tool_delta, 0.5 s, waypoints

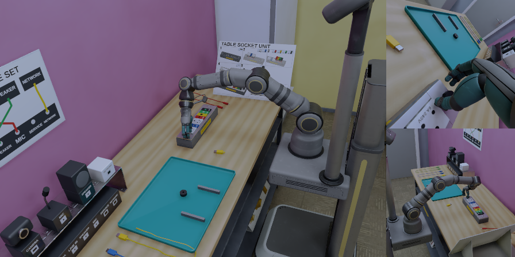R -101 832 1203, 0 100 0, -26 0 -97, 35, tips 14 14 105, 20 62 105, 5 62 105. Base. Camera 900, -5 56 83, 100 10 0

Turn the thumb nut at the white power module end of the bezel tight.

R482495501500500500498t499502499i500500500m500500500 B500500500
